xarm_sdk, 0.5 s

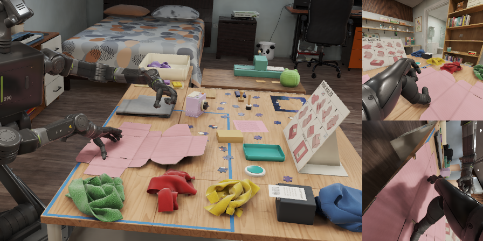R 424 194 739, 54 27 -80, -39 92 5, 96, tips 12 -37 105, 21 129 107, 4 130 108, -13 131 105, -31 125 84. L 512 441 885, 36 -68 -64, -90 -7 -43, 27, tips 17 -18 107, 16 -76 108, 6 -43 74, -10 -41 66, -21 -39 60. Base. Camera 1499 -1043 1523, -48 80 -37, 85 53 4
right.set_servo_cartesian([423.7, 194.0, 739.1, 176.6, 36.8, -158.7])
right.set_gripper_position(850)
right.move_thumb(12.5, -37.1, 104.9)
right.move_index(21.1, 129.4, 107.2)
right.move_middle(3.8, 130.5, 108.1)
right.move_ring(-12.7, 130.7, 104.6)
right.move_little(-30.8, 124.7, 83.8)
left.set_servo_cartesian([511.6, 441.0, 885.1, -145.7, -39.7, -109.3])
left.set_gripper_position(237)
left.move_thumb(16.6, -17.8, 106.8)
left.move_index(16.1, -76.1, 107.7)
left.move_middle(6.4, -43.2, 74.0)
left.move_ring(-9.6, -40.7, 65.7)
left.move_little(-21.1, -38.7, 59.8)
base.move(0.0, 0.0, 0.0)

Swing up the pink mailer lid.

right.set_servo_cartesian([422.9, 192.3, 719.6, 176.9, 36.0, -157.8])
right.move_thumb(24.5, -25.2, 112.9)
right.move_index(33.0, 120.3, 112.5)
right.move_middle(3.9, 130.1, 108.6)
right.move_ring(-12.6, 130.1, 104.9)
right.move_little(-30.8, 124.4, 84.0)
left.set_servo_cartesian([586.8, 503.2, 821.9, -144.4, -41.7, -109.1])
left.move_thumb(17.0, -17.4, 106.7)
left.move_index(16.2, -75.7, 107.6)
left.move_middle(6.4, -43.3, 74.1)
left.move_little(-20.8, -38.7, 59.9)
